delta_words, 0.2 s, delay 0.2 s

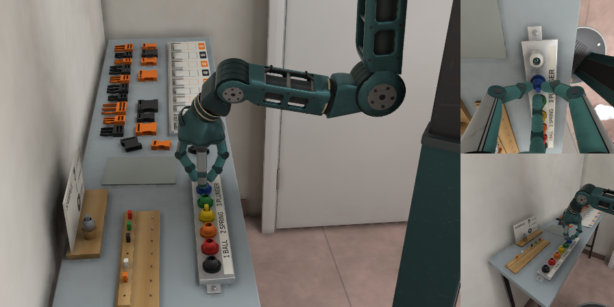R -56 689 1064, 0 100 0, 88 0 -48, 17, tips 0 -18 152, 15 8 152, -14 8 152. Base. Camera 738, 0 51 86, 100 0 0

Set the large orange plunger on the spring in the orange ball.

R left 4 up 14 near 9 open 7t500498500i502501500m497502500 B500500500
